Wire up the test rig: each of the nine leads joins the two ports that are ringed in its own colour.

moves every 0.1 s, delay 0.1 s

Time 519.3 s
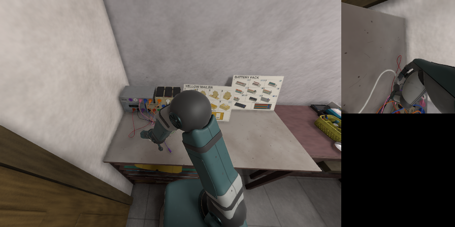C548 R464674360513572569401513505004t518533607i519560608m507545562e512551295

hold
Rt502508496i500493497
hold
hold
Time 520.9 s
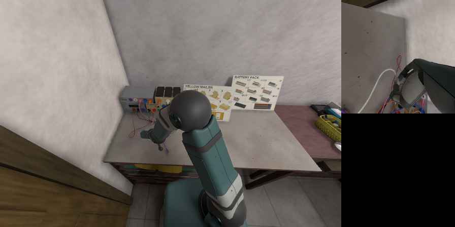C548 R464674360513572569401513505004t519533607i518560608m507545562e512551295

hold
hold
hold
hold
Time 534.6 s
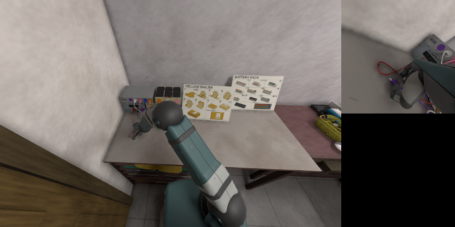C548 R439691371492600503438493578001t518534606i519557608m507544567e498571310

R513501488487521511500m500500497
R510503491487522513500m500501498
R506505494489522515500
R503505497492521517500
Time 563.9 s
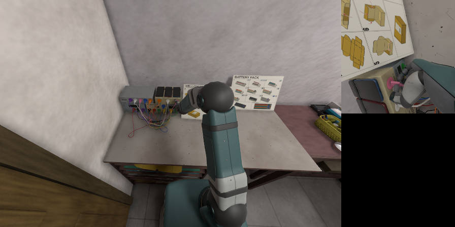C548 R511655419462510592524597499005t517533607i518561608m506543574e533556313

Ri500495500
Rt500497500i500495500
Ri501495500
Rt500501499i500498499
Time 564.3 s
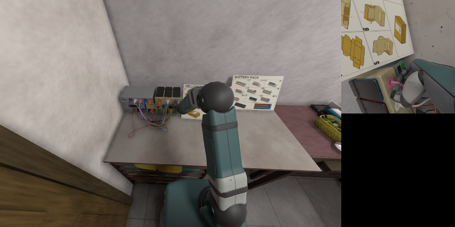C548 R511655419462510592524597499000t517534607i518556608m506543574e533556313

Rt501510495i502492494m500500498
Rt502518491i503486490m500500497
Rt502517491m500500497
Rt502518489i503484489m500500497
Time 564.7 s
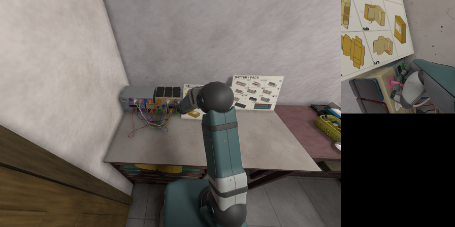C548 R511655419462510592524597499000t517534606i519554607m506543573e533556313

Rt503519489i504483489m500500497
Rm500500497
Rt503520488i504483488m500500497
hold
Ri504483488m500500497
hold
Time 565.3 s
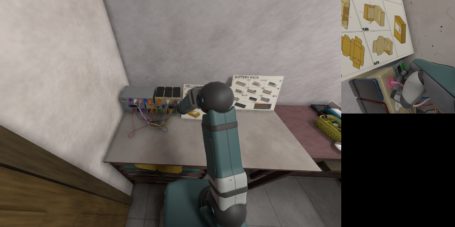C548 R510655419462510592523597499000t517535607i519554608m506544568e533556313

R501500503
R502500505m500500497
R502500506
R502500508
Rm500501498
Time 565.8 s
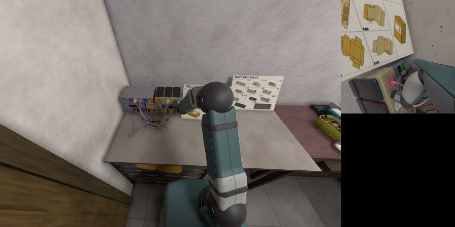C548 R511655419462510592523597499000t517535606i519554608m506545565e533557313

hold
hold
R502499507500500500500
R503499507
hold
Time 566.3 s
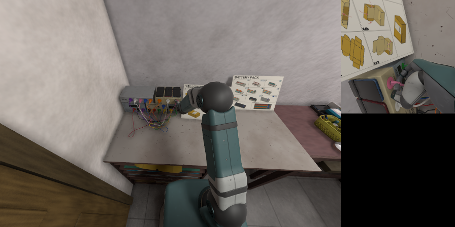C548 R511655420463510592523597499000t517535606i519554608m506545563e533557314

R504499507
R505500506
hold
R504500506500500500500
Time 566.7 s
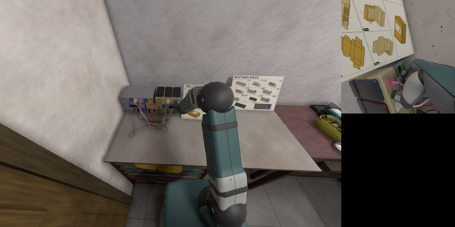C548 R512655420463510592523597499000t517535606i519554608m506545563e533557314

hold
hold
Rt503518490i504483488
R504500505t503514492i503487491
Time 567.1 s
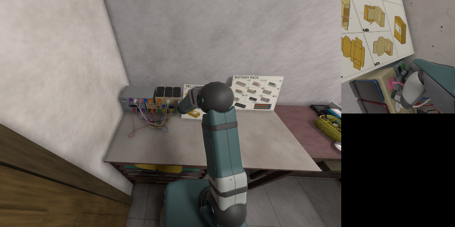C548 R512655420463510592523597499000t517535606i519554608m506546563e533557314

Rt502512494i502489493
Rt502510495i502490494
R503500504t502509496i501492495
Rt502508497
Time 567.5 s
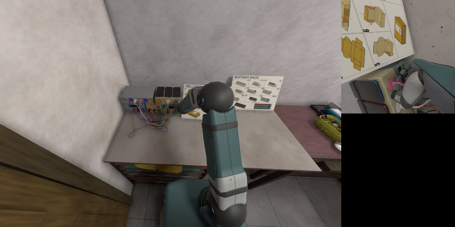C548 R512655420463510592523597499000t516535606i521554609m506546563e533557313

R502499503i500493496
Rt502507497
Ri501494497
Rt501506497
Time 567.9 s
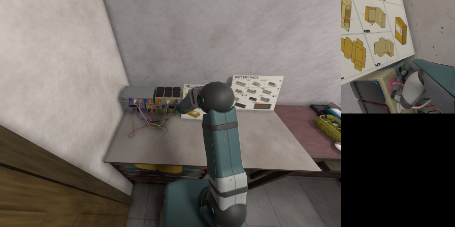C548 R512655420463510592523597499000t517535606i519554608m507545563e533557313

R500500500
hold
hold
hold
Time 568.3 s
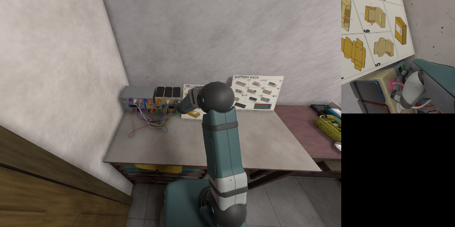C548 R512655419463510592523597499000t517535606i519554608m507545563e533556313

R501500501i501495497
Rt501505498i501497498m500499501
R500500501t501501499i500503499m500497504
Rt500497501i499508500m500499509
Rt500496502i499508500m500501508
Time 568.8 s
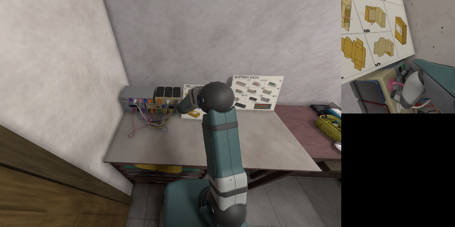C548 R512655420463510592523597499000t518535606i519555608m507544564e533557313

R500500499t500496500i499506500m500500508
R500500497499500500500m499500508
R499500495498500499500t500500499m499500507
R499500494497499499500m499501505
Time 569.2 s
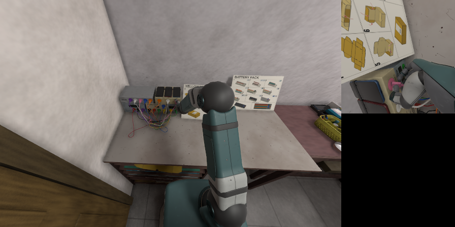C548 R512655419463510592523597498007t518531606i518563608m507543573e533556313

R499500493497499499500i500499500
R499500493497500500500i500499500m500501502
R499500494498500500500m500501500
R499500496
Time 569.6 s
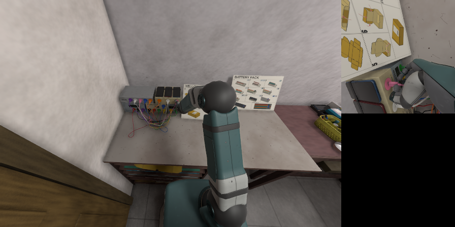C548 R511655416462515591525597495007t518531606i518563608m506544578e533555311

R500500498499500500500m500501499
Rm500500499
Rm500500498
hold
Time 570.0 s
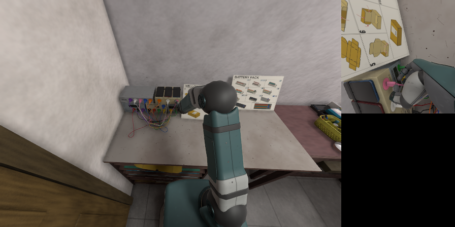C548 R511655415462516591525597493007t518531606i518563608m506544577e533554310

Rm500499498
hold
R501499500
hold
hold
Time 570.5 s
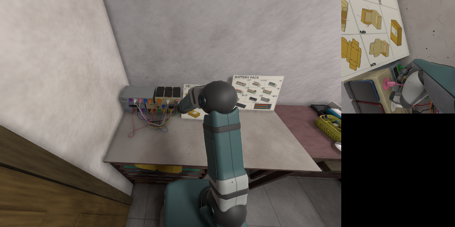C548 R511655415462516591525597493006t518532606i518563608m506543575e533554310

hold
R497502500
R494503499500499500500
R495503499
hold
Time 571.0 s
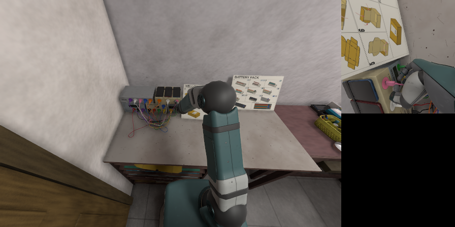C548 R510656415462516591524597493006t518532606i518563608m506543575e533555310

hold
hold
Rt500505500i501495500
hold
Ri500495500
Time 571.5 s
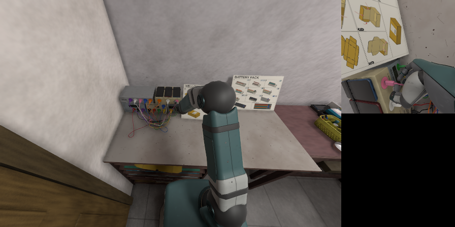C548 R510656415462516591525597493003t518534607i518560608m506543574e533555310

Ri500495500
Ri500495500
Rt500496500i501495500
Ri501495500
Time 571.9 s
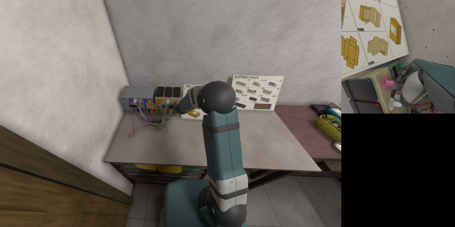C548 R510656415462516591525597493000t518537606i519555608m506543574e533555310

Ri501495499
Ri501495499
Rt500502499i500498498m500501500
Rt501509496i501493495m500501498
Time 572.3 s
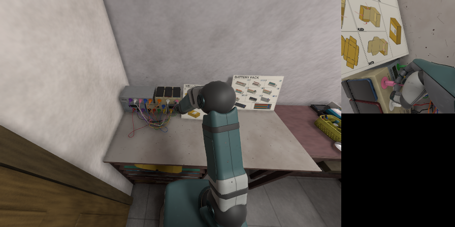C548 R510656415462516591525597493000t518533606i520550608m506543574e533555310

Rt501516492i502488491m500500497
Rt502519489i503484488m500500497
Rt502519489i503484488m500500497
Rt502519489m500500497
Ri504484487m500500497
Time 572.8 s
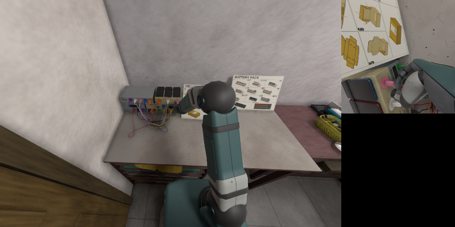C548 R510656415462516591525597493000t518537606i520548607m506544570e533555310

Rt502519488m500500497
Rt502519488m500500497
Rm500500497
R501499500m500500497
R502499500t502519488i504483486m500500497
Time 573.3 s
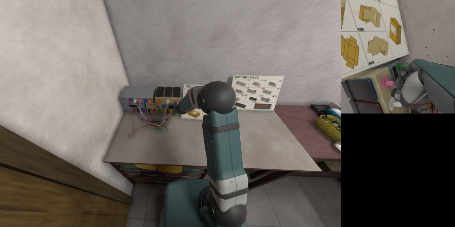C548 R510656415462516591525597493000t518538606i520548607m506544566e533555310

R502500500m500501498
R503500501500501500500m500501498
R503500501
hold
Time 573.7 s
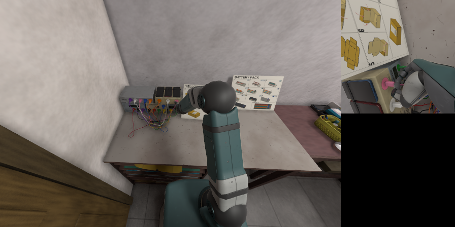C548 R510656415462516591525597493000t518538606i520548607m506545563e533555311

hold
R501500501
hold
hold
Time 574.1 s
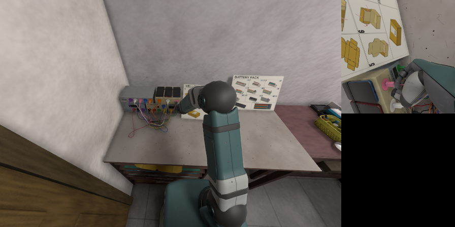C548 R511656415462516591525597493000t518538606i520548607m506545562e533555311

R500500502
R501500503
R501500503
R501500504
R501500505
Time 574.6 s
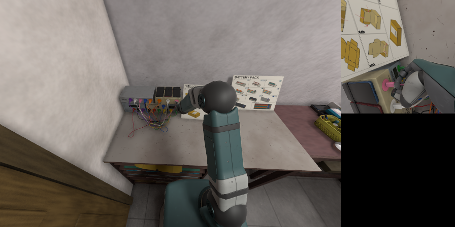C548 R511656416462516591525597493000t518538606i520548607m506545562e533555311

hold
hold
hold
R500499505
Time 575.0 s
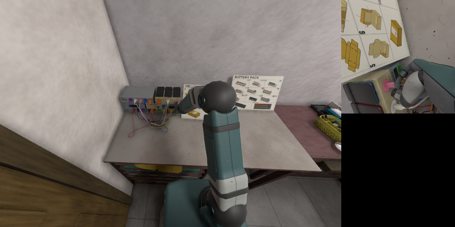C548 R512656416463516591525597493000t518538606i520548607m506545562e533555311

hold
R500500506500501501500
hold
R499500507
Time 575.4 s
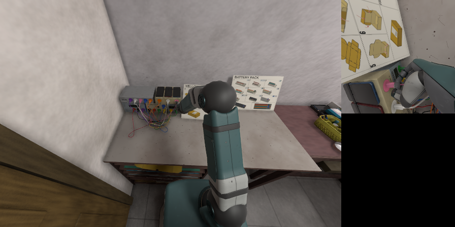C548 R512656416463516591525597493000t518538606i520548607m506545562e533555312

R500500508
hold
hold
hold
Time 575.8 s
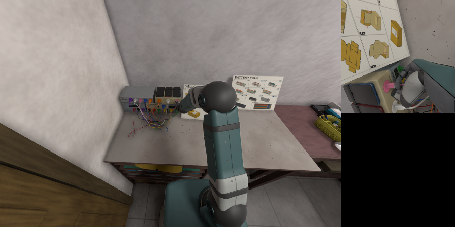C548 R512656417464516592524597493000t518538605i520548606m506545562e534555312

hold
hold
hold
R497500507
hold
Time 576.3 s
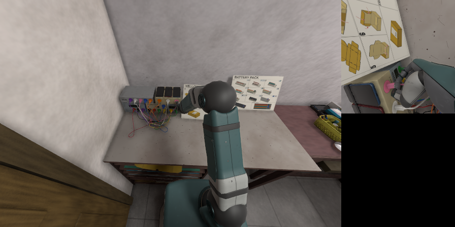C548 R513656417464516592524597493000t518538605i520548606m506545562e534555312

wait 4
R497500508
hold
R496500508i504484488
R496500508500499500500
R495500509
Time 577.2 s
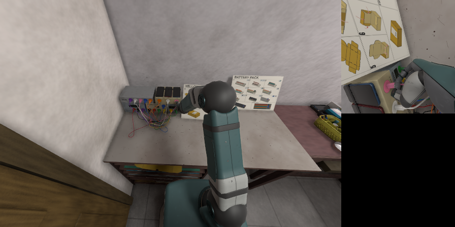C548 R512656417464516592524597493000t518538605i520548606m506545562e533555312

hold
hold
hold
R497500510
